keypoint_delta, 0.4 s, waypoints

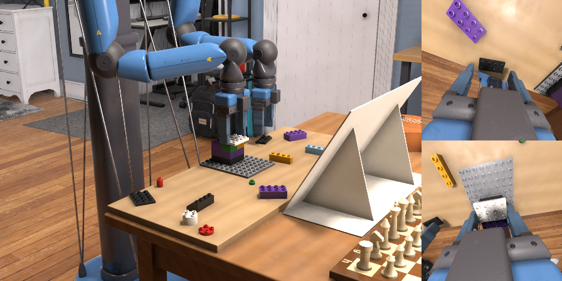R 52 463 1456, 0 100 0, -62 1 -78, 63. L 153 496 1654, 0 100 0, -42 0 -91, 76. Base. Camera 561, 0 31 95, 100 1 0

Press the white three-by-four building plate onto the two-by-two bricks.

R499513499492500492504499507 L501500499500501501500501501 B500500500
